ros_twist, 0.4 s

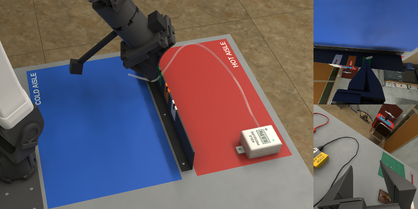R 289 -304 119, 85 10 -52, 42 -72 55, 75. L 329 420 42, 57 -13 -81, 22 98 -1, 0. Camera 132 -250 725, 21 64 -74, 96 -27 3

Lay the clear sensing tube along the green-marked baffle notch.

right_twist: {linear: {x: 0.000, y: 0.000, z: 0.000}, angular: {x: 0.00, y: 0.00, z: 0.00}}
right_gripper: {position: 0.075}
left_twist: {linear: {x: -0.051, y: 0.011, z: -0.030}, angular: {x: -0.01, y: -0.02, z: 0.02}}
left_gripper: {position: 0.000}
